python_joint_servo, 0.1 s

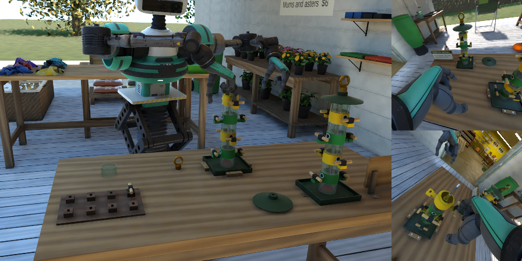R joints 107 34 -95 84 116 -55 -28, 551 -15 283, 0 6 -100, 30 95 5, 47, tips 15 5 125, 14 91 125, 6 43 74, -10 40 66, -21 39 59. L joints 73 94 -62 123 84 -50 53, 477 297 281, 9 -44 -90, -98 -19 0, 47, tips 15 -5 124, 15 -89 126, 6 -44 74, -10 -40 66, -21 -39 59. Torso joints 240. Base. Camera 1486 -735 546, -79 52 -31, 54 84 3
right.servo_j([1.867, 0.595, -1.657, 1.465, 2.033, -0.966, -0.487])
right.gripper.move(0.047)
right.move_thumb(0.015, 0.005, 0.125)
right.move_index(0.014, 0.091, 0.125)
right.move_middle(0.006, 0.043, 0.074)
right.move_ring(-0.010, 0.040, 0.066)
right.move_little(-0.021, 0.039, 0.059)
left.servo_j([1.281, 1.632, -1.073, 2.149, 1.469, -0.865, 0.928])
left.gripper.move(0.047)
left.move_thumb(0.015, -0.005, 0.124)
left.move_index(0.015, -0.089, 0.126)
left.move_middle(0.006, -0.044, 0.074)
left.move_ring(-0.010, -0.040, 0.066)
left.move_little(-0.021, -0.039, 0.059)
torso.move(0.240)
base.move(0.000, 0.000, 0.000)

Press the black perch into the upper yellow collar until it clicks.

right.servo_j([1.894, 0.548, -1.666, 1.423, 2.032, -1.020, -0.464])
right.gripper.move(0.046)
right.move_thumb(0.015, 0.004, 0.125)
right.move_index(0.016, 0.087, 0.126)
right.move_middle(0.007, 0.043, 0.074)
left.servo_j([1.282, 1.631, -1.073, 2.145, 1.472, -0.866, 0.924])
left.gripper.move(0.046)
left.move_index(0.015, -0.088, 0.126)
